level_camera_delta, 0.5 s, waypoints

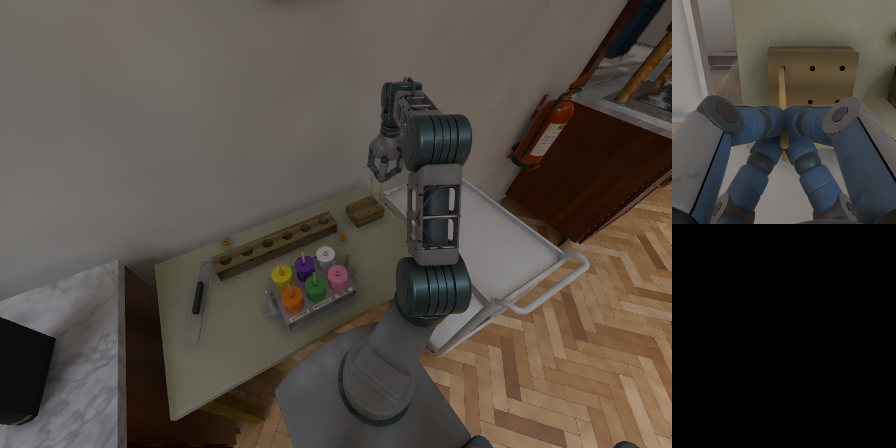R 158 554 692, 0 100 0, -96 0 28, 0, tips 0 -9 157, 9 0 157, 0 9 157, -9 0 157. Base. Camera 752, 0 76 65, 100 0 0

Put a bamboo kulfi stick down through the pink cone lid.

R461443421500500500500t500521485i467500474m500468474r533500475 B500500500
